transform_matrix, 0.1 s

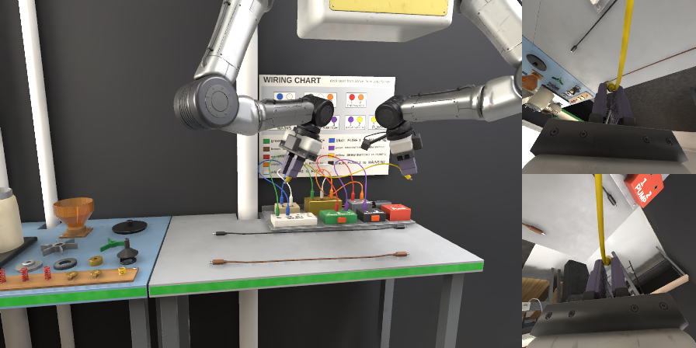R 78 -185 208, 6 -39 -92, 81 -52 28, 11. L 85 162 209, 4 37 -93, -79 -56 -26, 11. Base. Camera -770 379 368, 97 -16 -19, -16 -99 0
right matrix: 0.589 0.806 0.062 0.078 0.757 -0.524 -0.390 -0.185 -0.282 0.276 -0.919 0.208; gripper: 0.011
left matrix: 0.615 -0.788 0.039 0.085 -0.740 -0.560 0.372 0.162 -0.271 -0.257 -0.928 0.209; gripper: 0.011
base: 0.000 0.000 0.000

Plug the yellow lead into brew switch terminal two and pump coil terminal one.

right matrix: 0.647 0.757 0.095 0.096 0.740 -0.593 -0.318 -0.210 -0.184 0.276 -0.943 0.207; gripper: 0.000
left matrix: 0.667 -0.741 0.074 0.103 -0.725 -0.622 0.295 0.106 -0.172 -0.251 -0.953 0.208; gripper: 0.000
